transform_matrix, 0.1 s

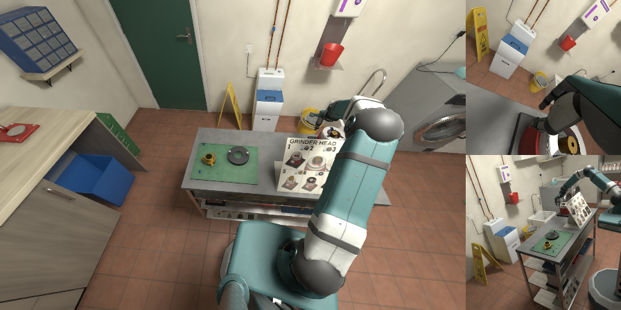R 755 -94 159, 1 0 -100, 99 -15 1, 10, tips 15 29 124, 15 65 125, 6 44 74. Base. Camera 9 192 796, 55 15 -82, 27 -96 0
matrix: 0.152 0.988 0.005 0.755 0.988 -0.152 -0.004 -0.094 -0.003 0.006 -1.000 0.159; gripper: 0.010; thumb: 0.015 0.029 0.124; index: 0.015 0.065 0.125; middle: 0.006 0.044 0.074
base: 0.000 0.000 0.000

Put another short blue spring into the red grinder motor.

matrix: 0.082 0.997 -0.001 0.739 0.997 -0.082 0.000 -0.040 0.000 -0.001 -1.000 0.150
